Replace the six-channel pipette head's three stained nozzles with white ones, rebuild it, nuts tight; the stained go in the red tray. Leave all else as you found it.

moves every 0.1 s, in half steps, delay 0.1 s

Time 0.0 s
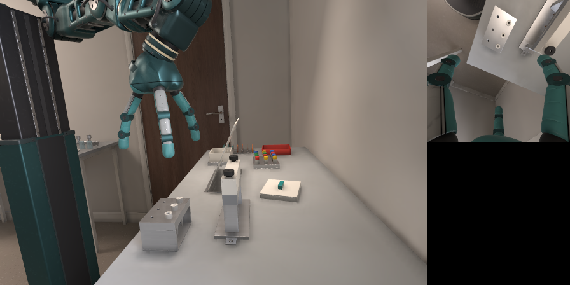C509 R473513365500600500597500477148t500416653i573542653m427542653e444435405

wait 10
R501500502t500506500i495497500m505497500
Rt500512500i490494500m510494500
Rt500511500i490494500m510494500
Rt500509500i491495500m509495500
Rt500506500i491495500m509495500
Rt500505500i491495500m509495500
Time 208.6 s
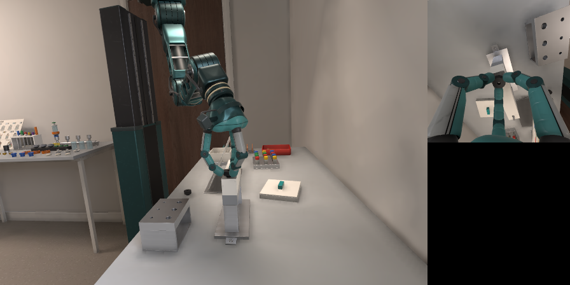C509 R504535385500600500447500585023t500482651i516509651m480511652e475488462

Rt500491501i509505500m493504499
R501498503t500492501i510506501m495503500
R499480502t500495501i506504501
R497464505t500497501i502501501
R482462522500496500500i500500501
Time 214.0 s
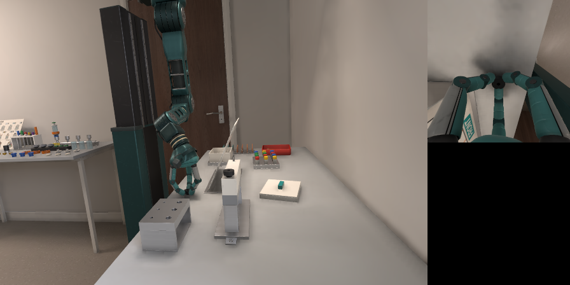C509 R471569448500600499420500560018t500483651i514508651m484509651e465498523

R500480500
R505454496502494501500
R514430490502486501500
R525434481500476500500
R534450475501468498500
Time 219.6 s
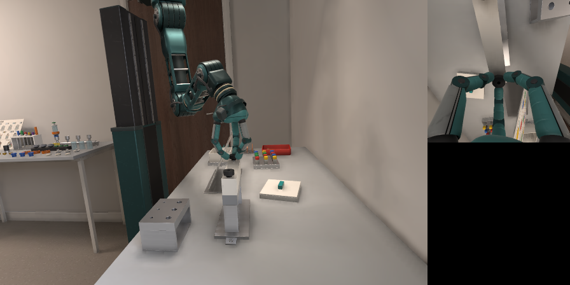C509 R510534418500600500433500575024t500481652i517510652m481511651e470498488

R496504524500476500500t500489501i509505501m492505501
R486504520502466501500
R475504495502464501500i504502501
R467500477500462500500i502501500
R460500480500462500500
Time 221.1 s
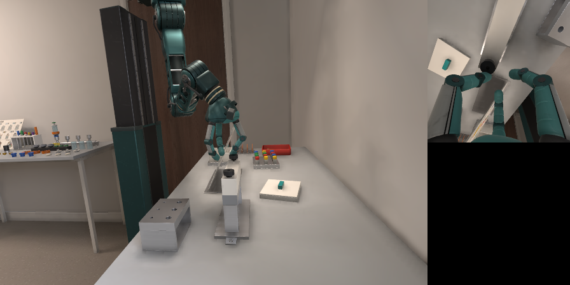C509 R505535425500600501405500530042t500474651i527515652m473516652e468498487

R484500453t500493502
R468502473
R463498497t500502500
R463496518t500504499
R477498533t500505499
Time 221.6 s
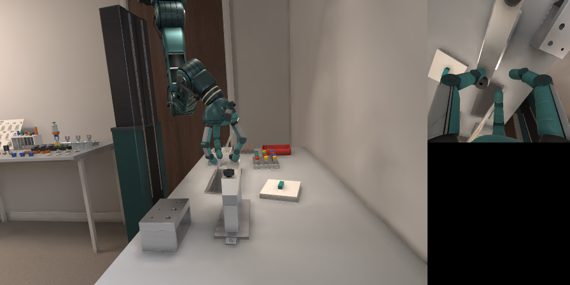C509 R500534417500600500405500531049t500464654i527515652m473516652e467497485

R498500545t500506498
R520502541t500503499
R537502523
R543502501t500497501
R540502481t500494502
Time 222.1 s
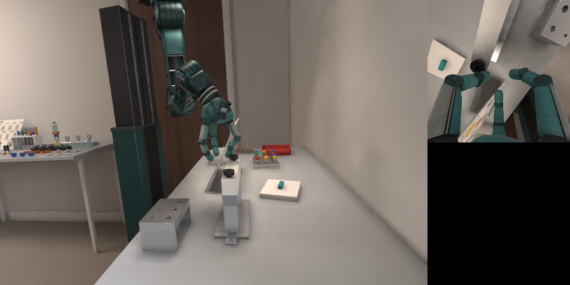C509 R501534425500600500405500531041t500476650i527515652m473516652e467498490

R527500465t500490503
R510500451t500486504
R489498446t500485504
R468502458t500494501
R468502483
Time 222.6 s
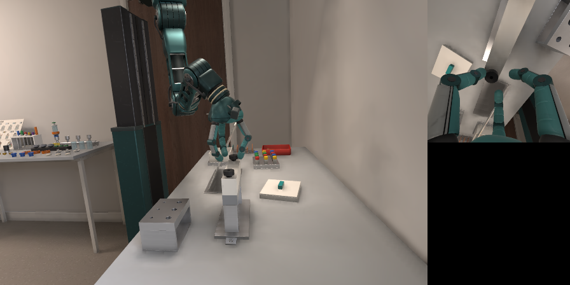C509 R504534418500600500405500530049t500463653i527515652m473516652e468497483

R483498500t500504499
Rt500506499
R504498505
hold
R494502505t500504499
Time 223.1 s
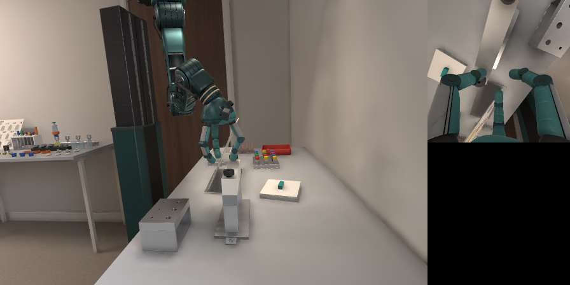C509 R501534417500600499405500531047t500467653i527515652m473516652e468497483

R479500517
R477498533
R495498545
R518500541t500501500
R539502522
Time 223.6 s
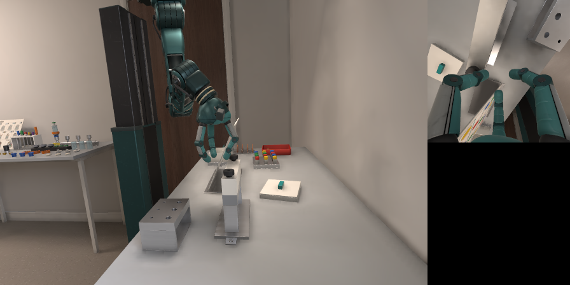C509 R498534423500600500405500531043t500472651i527515652m473516652e466498490

R543502498t500498501
R536502479t500495502
R522500462t500492503
R504500452t500490503
R483500454t500494501
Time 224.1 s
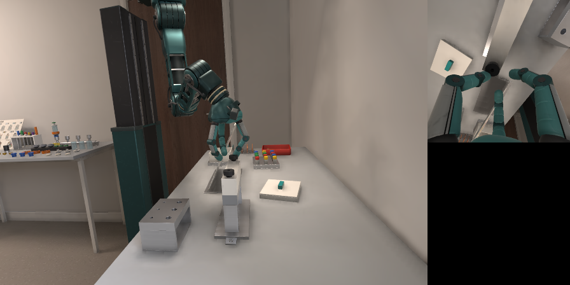C509 R506534422500600500405500530046t500468653i527515652m473516652e469497485

R466500472
R460498494
R461498517t500502500
R477500533t500503499
R498500545t500504499
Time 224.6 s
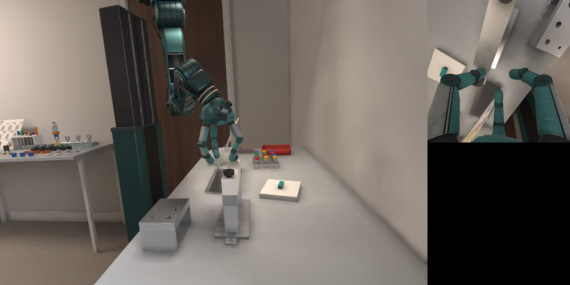C509 R498534418500600499405500531047t500465653i527515652m473516652e466498487

R520502541t500502499
R539502522
R543502501t500497501
R540500481t500494502
R527500465t500490504
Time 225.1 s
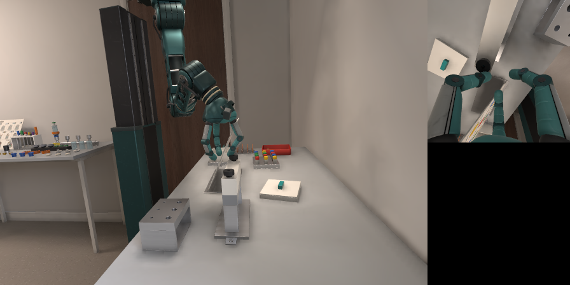C509 R503535425500600500405500531039t500478649i527515652m473516652e468498489

R510500451t500487504
R489498446t500486504
R467502460t500495501
R459500489
R461498517t500504499
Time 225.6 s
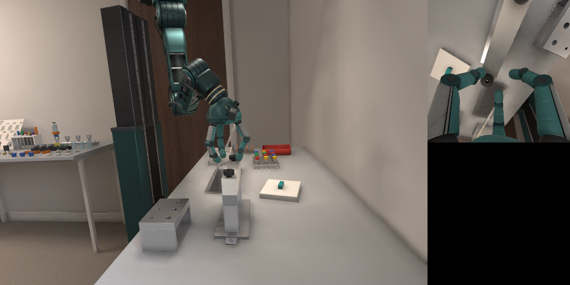C509 R502535416500600500405500531049t500463654i527515652m473516652e468497484

R478498536t500505498
R500500546t500506498
R522502539t500503499
R538502519t500500501
R541500497
